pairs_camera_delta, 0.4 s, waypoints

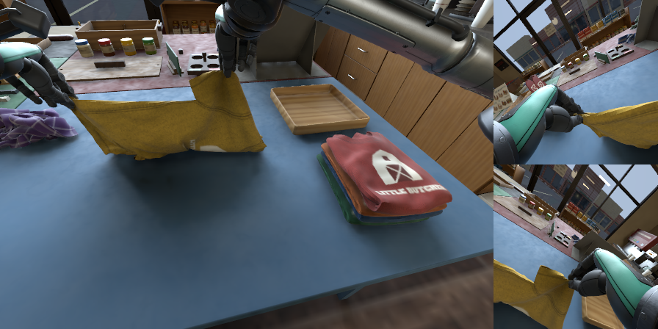R -38 -188 399, -13 41 90, -12 -91 40, 0, tips 15 39 125, 22 52 126, 4 51 126, -12 47 121, -28 49 109. L -343 -126 396, 0 42 91, 38 84 -39, 0, tips 15 -40 125, 23 -51 126, 3 -50 125, -13 -47 122, -28 -48 110. Base. Head -6 30. Camera 377, 3 -70 -71

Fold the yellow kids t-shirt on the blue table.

R: position x=+10 y=-47 z=-37 rotation rx=+6.3 ry=+0.3 rz=+3.3 thumb thumb_x=+2 thumb_y=+21 thumb_z=-8 index index_x=-2 index_y=-13 index_z=-5 middle middle_x=+1 middle_y=-5 middle_z=-2 ring ring_x=+0 ring_y=+0 ring_z=+0 little little_x=+0 little_y=+0 little_z=+0 | L: position x=+7 y=-62 z=-29 rotation rx=+7.2 ry=+7.8 rz=+6.8 grip=+1 thumb thumb_x=+2 thumb_y=-20 thumb_z=-8 index index_x=-3 index_y=+12 index_z=-4 middle middle_x=+1 middle_y=+6 middle_z=-3 ring ring_x=+0 ring_y=+0 ring_z=+0 little little_x=+0 little_y=-1 little_z=+0 | base forward=+0 left=+0 turn_left=+0.0
